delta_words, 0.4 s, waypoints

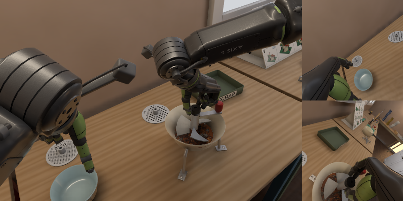R 95 390 447, -1 100 1, 78 1 62, 32, tips 15 24 124, 24 70 126, 6 70 126, -10 41 65, -21 39 59. L -164 309 263, 0 100 0, 55 0 -83, 96, tips 15 12 123, 23 -106 124, 6 -106 125, -10 -40 66, -21 -39 60. Base. Camera 590, -5 62 78, 100 7 0

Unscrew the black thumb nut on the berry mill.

R left 1 away 2 cw 46 close 1t500500500i500500500m500500500r500499500l500500500 L right 0t500500500i500500500m500500500r500500500l500500500 B500500500
